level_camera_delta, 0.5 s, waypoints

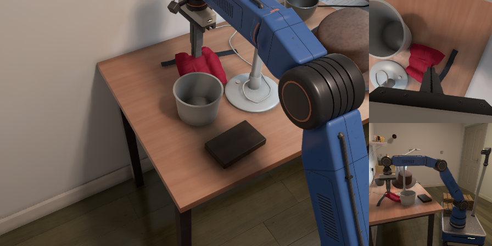R 26 733 941, 0 100 0, -53 0 85, 2. Camera 1559, -1 75 66, 100 2 0

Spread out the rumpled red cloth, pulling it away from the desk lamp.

R482433492499464500498
